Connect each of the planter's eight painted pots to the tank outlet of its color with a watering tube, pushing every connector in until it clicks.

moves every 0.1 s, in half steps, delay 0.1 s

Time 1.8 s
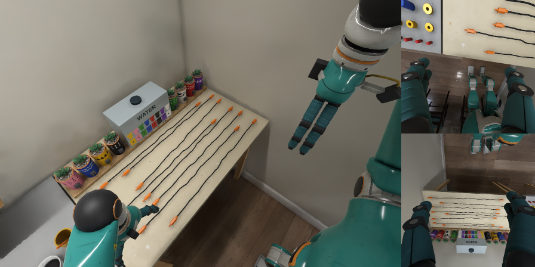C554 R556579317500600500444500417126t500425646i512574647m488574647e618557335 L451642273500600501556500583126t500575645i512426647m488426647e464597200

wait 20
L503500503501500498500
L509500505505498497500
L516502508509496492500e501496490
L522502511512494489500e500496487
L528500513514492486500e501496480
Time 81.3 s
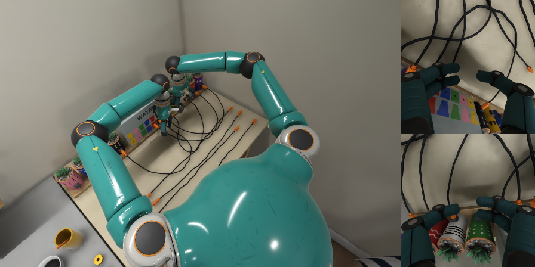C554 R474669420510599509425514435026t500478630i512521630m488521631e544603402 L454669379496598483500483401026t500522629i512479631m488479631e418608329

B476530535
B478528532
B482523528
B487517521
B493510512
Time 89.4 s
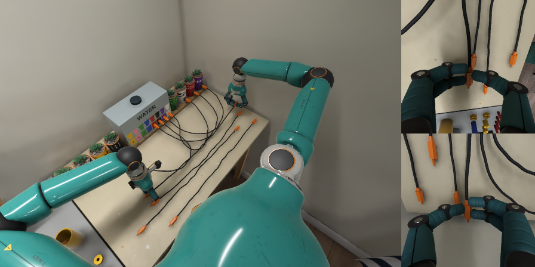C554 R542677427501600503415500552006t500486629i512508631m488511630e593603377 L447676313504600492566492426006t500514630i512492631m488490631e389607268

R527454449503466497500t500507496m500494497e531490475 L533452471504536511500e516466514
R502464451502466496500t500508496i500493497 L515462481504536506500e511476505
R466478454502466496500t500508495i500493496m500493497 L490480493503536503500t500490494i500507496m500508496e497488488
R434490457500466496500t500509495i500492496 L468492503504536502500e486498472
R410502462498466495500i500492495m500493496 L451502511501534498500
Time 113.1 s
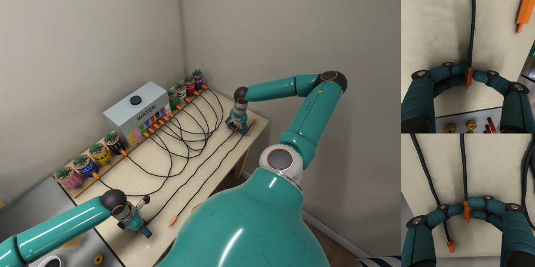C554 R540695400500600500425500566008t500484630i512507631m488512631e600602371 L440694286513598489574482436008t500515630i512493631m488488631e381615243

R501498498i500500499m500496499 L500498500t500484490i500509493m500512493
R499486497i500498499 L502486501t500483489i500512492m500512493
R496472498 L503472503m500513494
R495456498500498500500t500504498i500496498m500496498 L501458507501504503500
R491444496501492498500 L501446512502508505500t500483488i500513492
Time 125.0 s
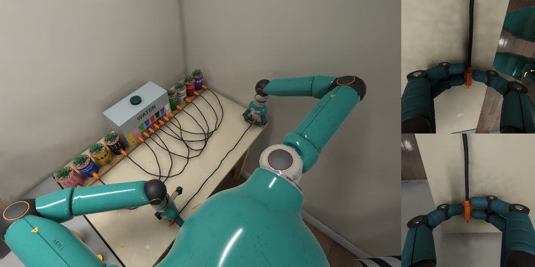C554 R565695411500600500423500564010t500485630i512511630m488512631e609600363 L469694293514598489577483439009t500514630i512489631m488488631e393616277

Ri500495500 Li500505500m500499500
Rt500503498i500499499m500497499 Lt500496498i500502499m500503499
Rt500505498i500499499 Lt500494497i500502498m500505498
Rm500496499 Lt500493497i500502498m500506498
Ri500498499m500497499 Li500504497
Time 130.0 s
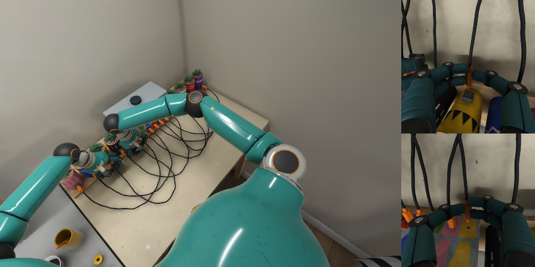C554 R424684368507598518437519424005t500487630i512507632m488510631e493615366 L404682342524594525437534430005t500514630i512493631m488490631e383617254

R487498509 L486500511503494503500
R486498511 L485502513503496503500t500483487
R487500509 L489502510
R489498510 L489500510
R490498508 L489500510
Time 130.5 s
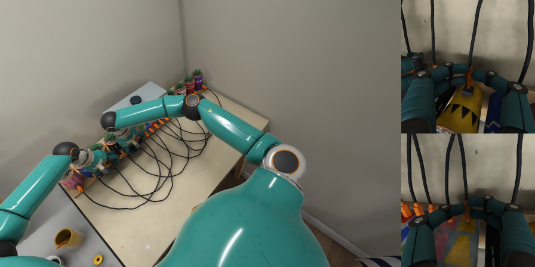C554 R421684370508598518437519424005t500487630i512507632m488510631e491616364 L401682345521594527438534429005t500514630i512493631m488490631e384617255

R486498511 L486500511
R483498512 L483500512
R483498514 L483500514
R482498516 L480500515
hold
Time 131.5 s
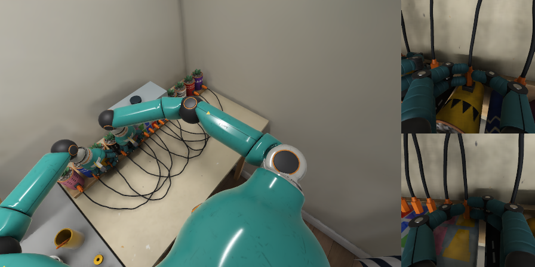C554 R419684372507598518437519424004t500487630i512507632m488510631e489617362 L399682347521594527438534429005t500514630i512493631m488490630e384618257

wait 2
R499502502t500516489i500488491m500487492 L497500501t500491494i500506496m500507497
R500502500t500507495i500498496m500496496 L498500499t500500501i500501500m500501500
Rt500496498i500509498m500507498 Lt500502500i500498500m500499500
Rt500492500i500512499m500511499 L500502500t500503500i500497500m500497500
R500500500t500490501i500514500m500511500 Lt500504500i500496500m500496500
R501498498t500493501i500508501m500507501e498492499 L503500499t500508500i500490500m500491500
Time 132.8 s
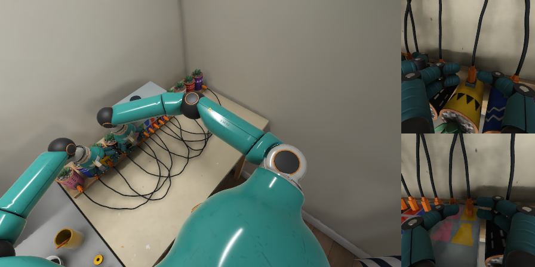C554 R421678370508598518435519426026t500477630i512521631m488521631e491612363 L400677345520594528440534428026t500522630i512480631m488479631e384615255

R535460472501526498500 L535460470500474500500e497460468
R546456461501526498500 L547450460500474500500
R555452455500522500500e535458525 L555438455500478500500
R558454454500512500500e538460524 L556436453498488499500
R555458457e531466518 L551438455
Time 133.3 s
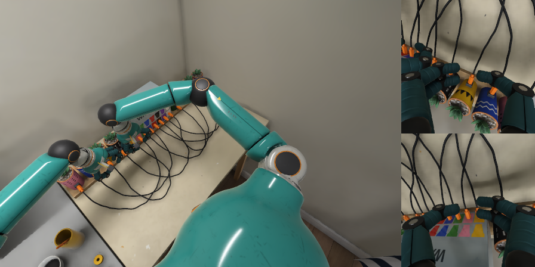C554 R433666360511598516421519441025t500478630i512521631m488520631e498603368 L412663335514594532457534417025t500522629i512479631m488479631e383605246

R543464462498502499500 L542444464
R535474470 L535458470
R528480477 L528468477
R520484485 L520476485
R510492492 L510488492
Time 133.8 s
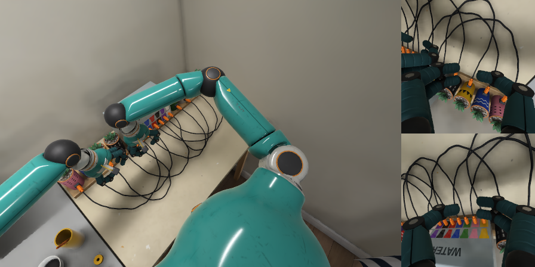C554 R443658352512598516421519442025t500478630i512521631m488520631e505596372 L423650326514594531457534416025t500522629i512479631m488479631e384598240

hold
hold
hold
hold
hold
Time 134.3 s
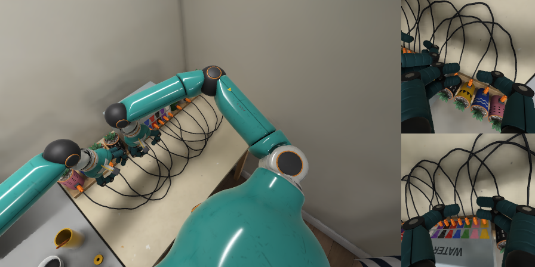C554 R444657351512598515421519442025t500478630i512521631m488520631e506596372 L423649326514594531457534416025t500522629i512479631m488479631e384597240

hold
hold
hold
hold
hold
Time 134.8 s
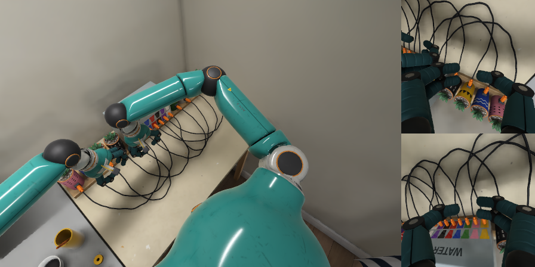C554 R444657351512598515421519442025t500478630i512521631m488520631e506596372 L423649326514594531457534416025t500522629i512479631m488479631e384597240

done
